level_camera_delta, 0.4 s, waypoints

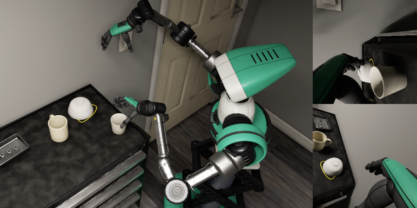R -70 901 1186, 0 100 0, -100 0 3, 96, tips 15 -12 123, 21 106 124, 4 106 125, -13 107 122, -28 104 102. L -37 1128 1002, -68 72 -13, 21 3 -98, 96, tips 15 12 123, 21 -106 124, 4 -106 125, -13 -107 122, -28 -104 102. Camera 1226, 8 72 69, 99 -11 0

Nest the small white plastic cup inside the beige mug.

R500500500 L500510502500500500500t500496501i500505501m500505500r500505500l500503502
